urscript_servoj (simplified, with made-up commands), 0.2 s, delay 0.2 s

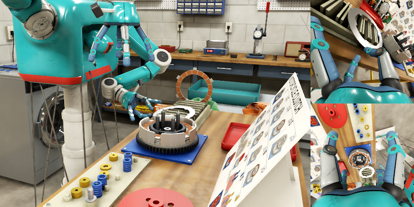R joints 131 92 -125 112 -65 81 93, 382 -405 1150, -1 0 -100, -50 87 1, 126, tips 0 -73 123, 72 0 123, 0 72 123, -72 0 123. L joints 57 12 -113 115 -24 -108 -75, 327 6 883, 92 -23 -32, 28 -21 94, 16, tips 0 15 124, 96 0 109, 0 -15 123, -96 0 108. Torso joints 508. Base. Camera 657 -1074 1242, -26 92 -28, 96 28 2
right: servoj([2.2863, 1.6084, -2.1829, 1.9520, -1.1290, 1.4203, 1.6231])
right: rq_move(0)
right: set_thumb([0.000, -0.073, 0.123])
right: set_index([0.072, 0.000, 0.123])
right: set_middle([0.000, 0.072, 0.123])
right: set_ring([-0.072, 0.000, 0.123])
left: servoj([0.9910, 0.2088, -1.9740, 2.0073, -0.4106, -1.8821, -1.3051])
left: rq_move(223)
left: set_thumb([0.000, 0.015, 0.124])
left: set_index([0.096, 0.000, 0.109])
left: set_middle([0.000, -0.015, 0.123])
left: set_ring([-0.096, 0.000, 0.108])
set_torso([0.508])
set_base([0.000, 0.000, 0.0000])

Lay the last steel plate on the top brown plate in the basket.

right: servoj([2.2854, 1.6087, -2.1835, 1.9529, -1.1298, 1.4188, 1.6233])
left: servoj([1.0193, 0.2087, -1.9530, 1.9703, -0.3758, -1.8342, -1.2927])
left: set_thumb([0.000, 0.015, 0.123])
left: set_index([0.096, 0.000, 0.108])
left: set_ring([-0.096, 0.000, 0.109])
set_base([0.000, 0.000, -0.0001])
